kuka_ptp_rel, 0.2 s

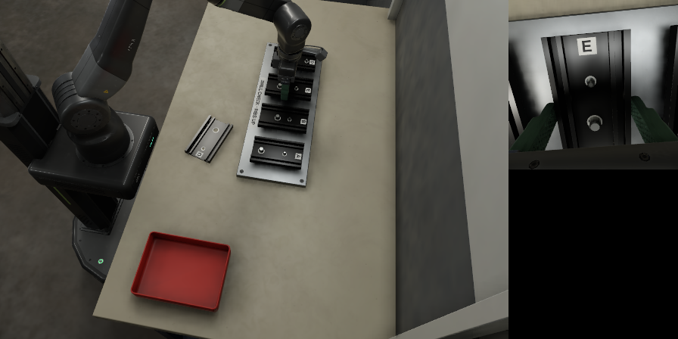R joints -36 47 76 0 57 -144, 549 276 39, 0 0 -100, 0 -100 0, 81. Torso joints 440. Base. Camera 599 -540 929, -9 49 -87, 98 18 0

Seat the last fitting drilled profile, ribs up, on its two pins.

GRIP(97.6)
